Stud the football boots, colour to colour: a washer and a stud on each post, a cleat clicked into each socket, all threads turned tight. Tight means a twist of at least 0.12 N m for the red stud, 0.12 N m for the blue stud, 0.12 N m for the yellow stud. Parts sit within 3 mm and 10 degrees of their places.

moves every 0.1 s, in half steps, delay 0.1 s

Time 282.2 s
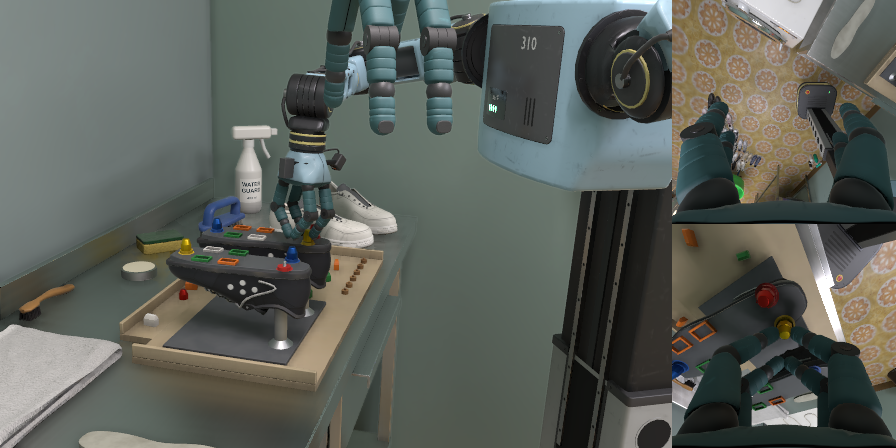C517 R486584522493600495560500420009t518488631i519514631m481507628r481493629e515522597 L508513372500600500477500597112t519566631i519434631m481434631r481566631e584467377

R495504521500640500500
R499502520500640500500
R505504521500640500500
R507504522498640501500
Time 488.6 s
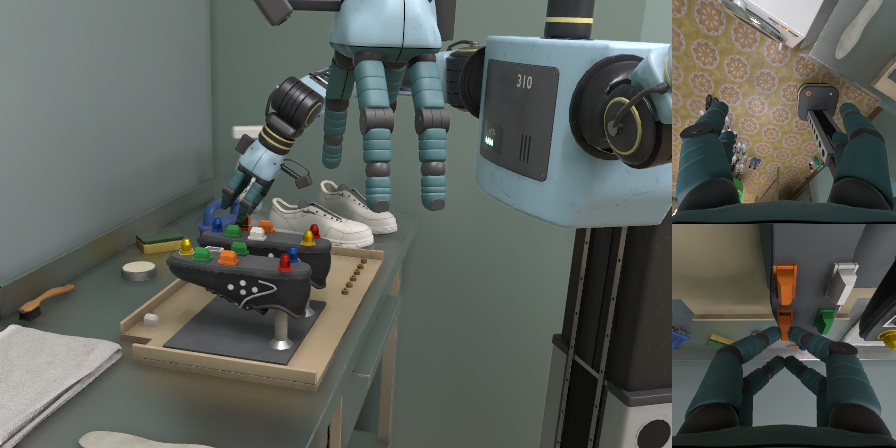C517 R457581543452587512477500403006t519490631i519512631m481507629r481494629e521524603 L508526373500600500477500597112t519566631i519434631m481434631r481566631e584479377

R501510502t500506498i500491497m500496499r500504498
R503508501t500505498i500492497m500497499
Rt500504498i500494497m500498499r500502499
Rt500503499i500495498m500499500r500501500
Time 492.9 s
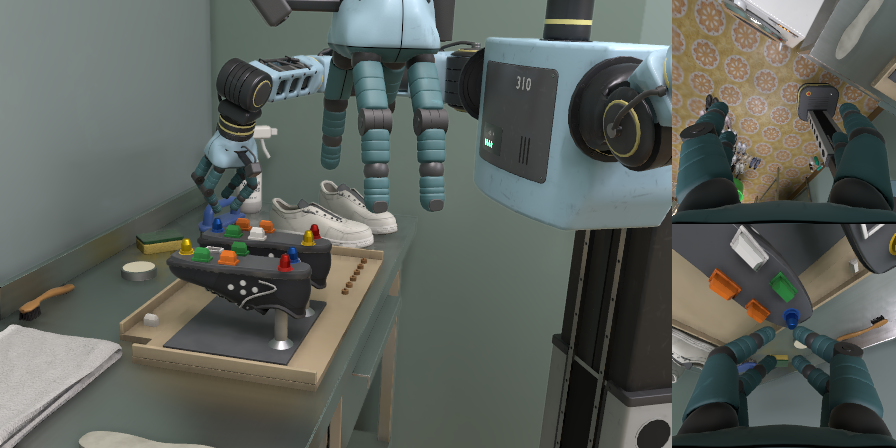C517 R450576539484593533410500456017t519484631i519517631m481517631r481484631e502523585 L508526372500600500477500597112t519566631i519434631m481434631r481566631e584480377

R475502474486612497500
R475504471487612502500
R479504469489612502500e470504438
R481504465492612503500
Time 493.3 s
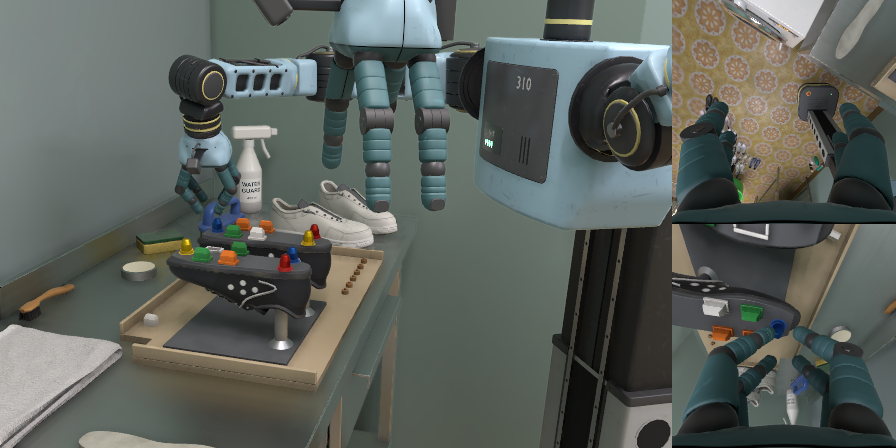C517 R446577534506596528402501519017t519484631i519517631m481517631r481484631e496525574 L508526372500600500477500597112t519566631i519434631m481434631r481566631e584480377

R483504461495612503500
R486504459499612503500
R488502457503612501500
R488504457503612498500
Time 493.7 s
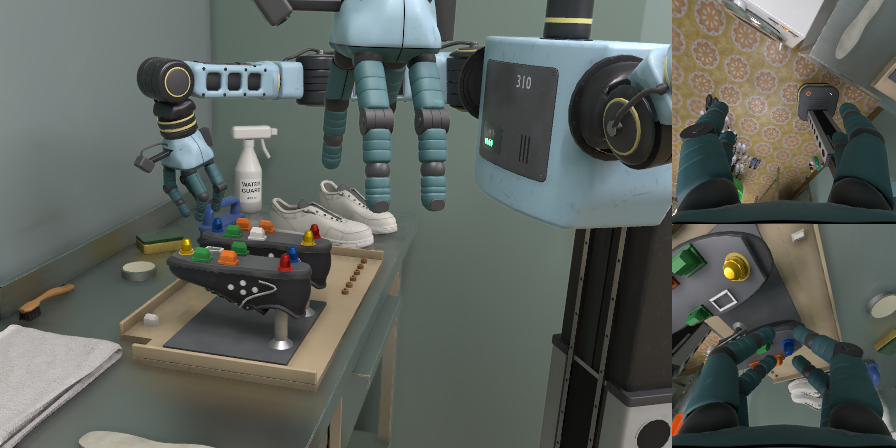C517 R443577527521596518434500575017t519484631i519517631m481517631r481484631e493527564 L508526372500600500477500597112t519566631i519434631m481434631r481566631e584479377

R487504456502612496500
R488504457501612494500
R489506462503606493500
R489506466503596493500e498504468
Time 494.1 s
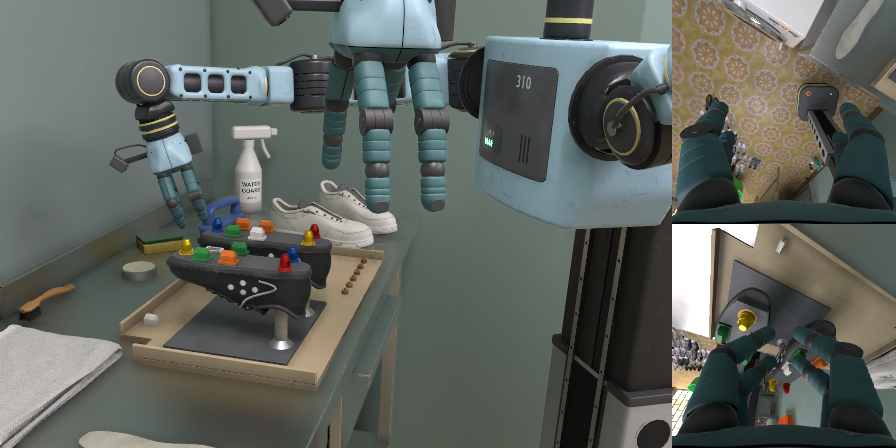C517 R441578519531595502492500600017t519484631i519517631m481517631r481484631e491528556 L508526372500600500477500597112t519566631i519434631m481434631r481566631e584479377

R491504472501578494500e497500478
R493502478499560496500e498500487
R497502488499540498500e501500497
hold
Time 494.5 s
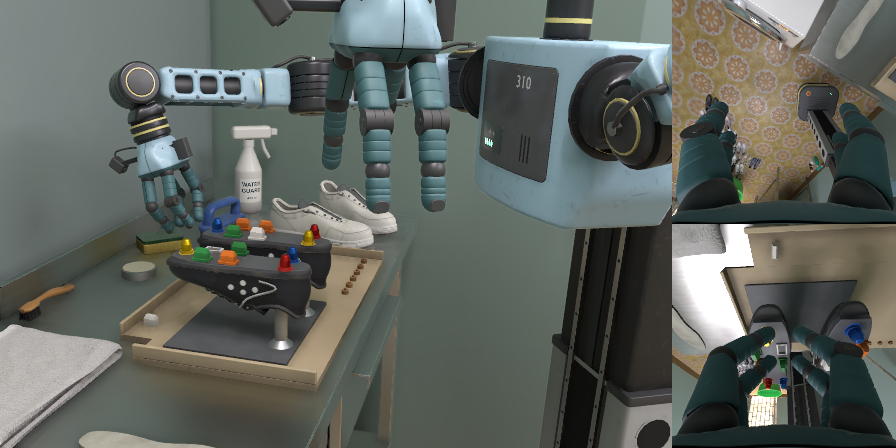C517 R439579514533594490531499595017t519484631i519517631m481517631r481484631e491529554 L508526372500600500477500597112t519566631i519434631m481434631r481566631e584480377

hold
hold
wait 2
R503498505 B500500501
R504498509500502500500 B500500503
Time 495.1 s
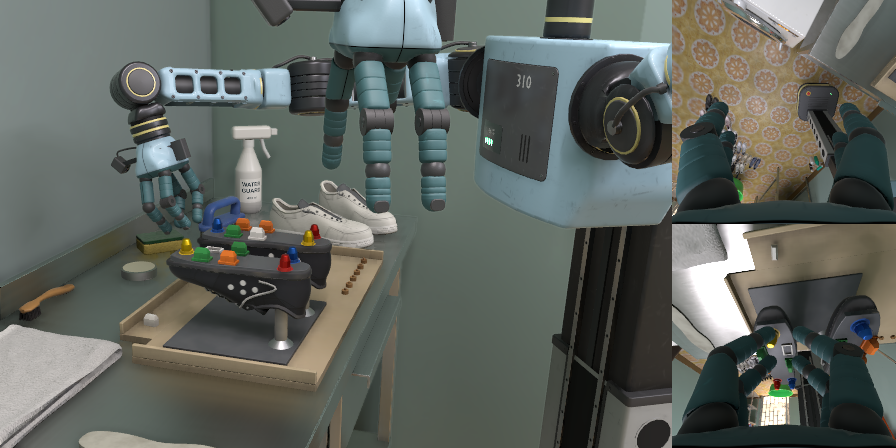C517 R439579514532594489534500594017t519484631i519517631m481517631r481484631e491529554 L508526372500600500477500597112t519566631i519434631m481434631r481566631e585479376

R506498515 B500500505
R506498520500504500500 B500500508
R508500526500506500500 B500500510
R509500530500506500500 B500500512
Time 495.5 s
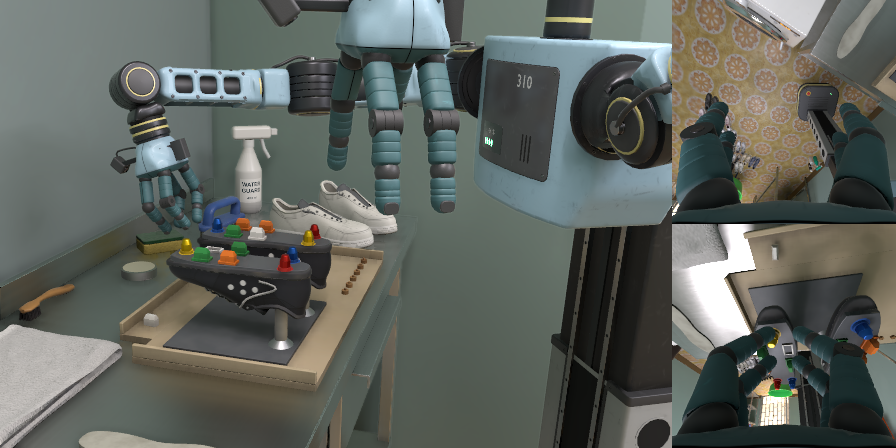C517 R439579514532594489534500594017t519484631i519517631m481517631r481484631e490529555 L510526371500600500475500597112t519566631i519434631m481434631r481566631e587479376

R509500538499506498500 B500500513
R509498542499508498500 B500500515
R510498547500508500500 B500500517
R510498551500510500500 B500500519
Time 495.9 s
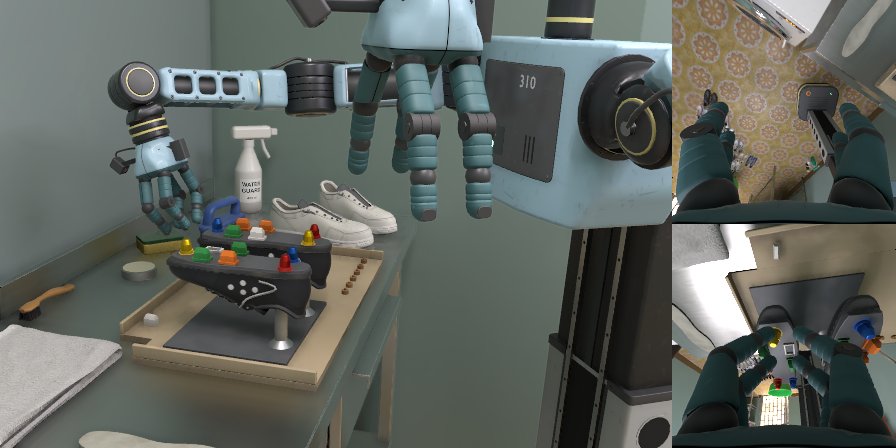C517 R439579513533594488534500594017t519484631i519517631m481517631r481484631e488530557 L515526368500600500471500596112t519566631i519434631m481434631r481566631e592479376

R511500555500510500500 B500500520
R512500560500510500500 B500500521
R513500561500512500500 B500500522
R512498564500512500500 B500500522
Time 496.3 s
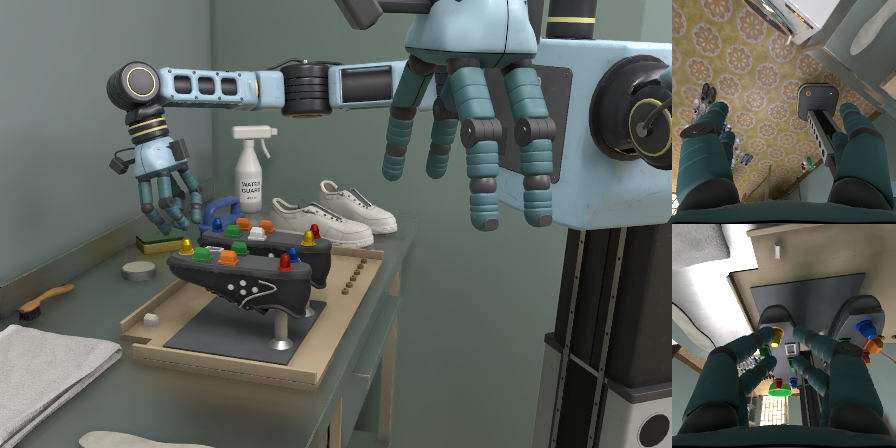C517 R439579513532594489534500594017t519484631i519517631m481517631r481484631e486531560 L523526363500600500465500594112t519566631i519434631m481434631r481566631e600479377

R512498564500512500500 B500500523
R513498566500512500500 B500500524
R513498566500512500500 B500500524
R513500566500512500500 B500500523
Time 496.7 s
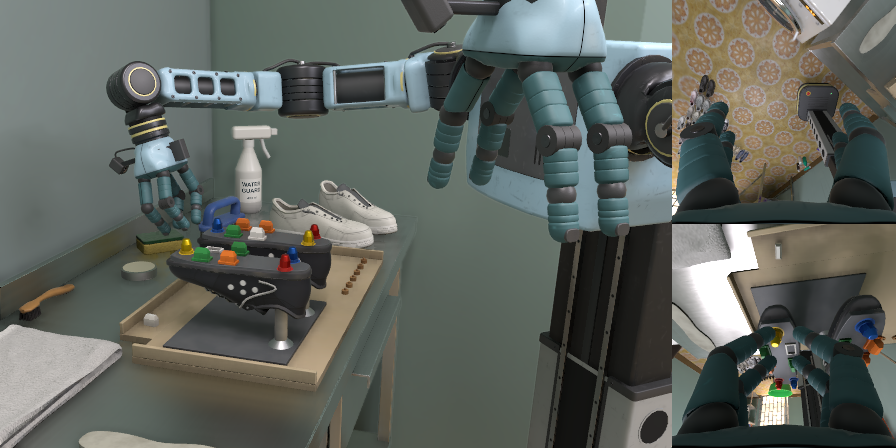C517 R439579512532594488534500594017t519484631i519517631m481517631r481484631e485531563 L533526359500600500458500591112t519566631i519434631m481434631r481566631e608479378

R512500564499512498500 B500500523
R512500564499512498500 B500500523
R511498563500512500500 B500500522
R512498560502510499500 B500500521
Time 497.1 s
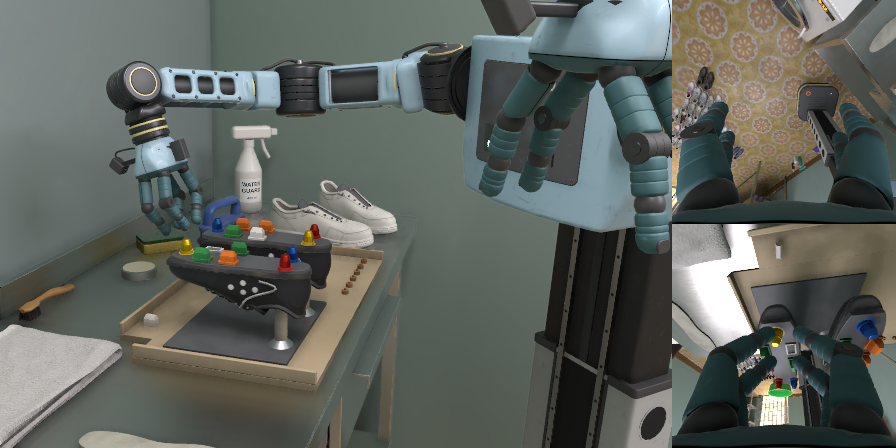C517 R439579512532594488534500594017t519484631i519517631m481517631r481484631e484531564 L542526355500600500452500588112t519566631i519434631m481434631r481566631e616479379

R509498557500510500500 B500500520
R512500553500510500500 B500500518
R509500549500510500500 B500500517
R509498545500508500500 B500500515
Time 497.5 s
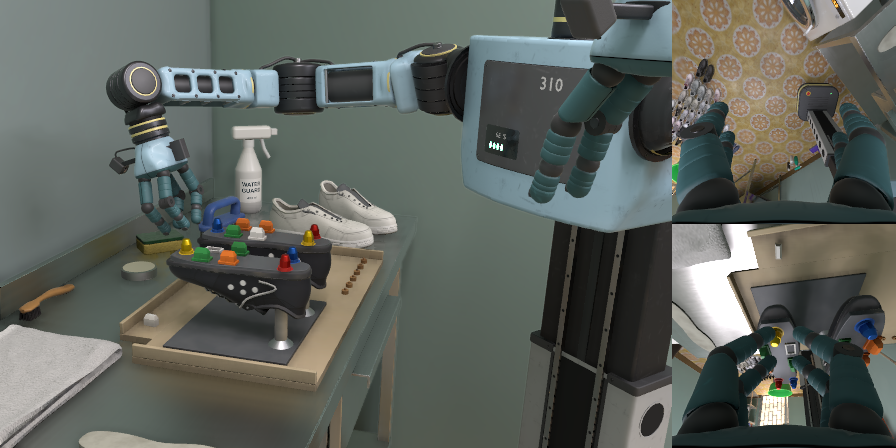C517 R439579513532594488534500594017t519484631i519517631m481517631r481484631e483530566 L550526353500600500447500585112t519566631i519434631m481434631r481566631e622479381

R508498540500508500500 B500500514
R508500536 B500500512
R506500530502506499500 B500500510
R506498523 B500500507
